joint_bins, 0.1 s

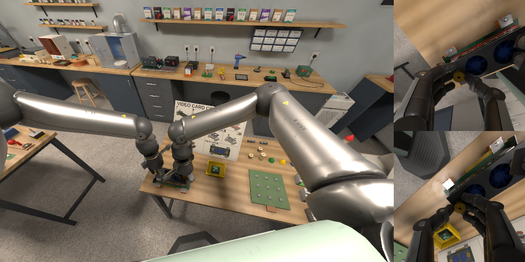R joints 92 12 -109 108 -71 -6 149, 424 -6 87, 3 2 -100, 81 59 3, 21, tips 0 -19 145, 23 14 146, 0 19 147, -23 13 145. L joints 106 21 -129 110 -55 2 -149, 474 121 86, 2 2 -100, -81 -59 -3, 20, tips 0 19 145, 23 -14 145, 0 -19 147, -23 -15 146. Torso joints 773. Base. Head -10 46. Camera 135 -14 700, 68 -12 -72, -17 -98 0

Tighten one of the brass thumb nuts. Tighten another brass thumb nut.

131 128 125 129 132 130 105 44 128 127 128 128 129 128 128 128 128 128 128 128 126 129 131 127 124 128 150 43 128 129 128 128 127 127 128 127 128 128 127 128 128 128 128 128 128 128
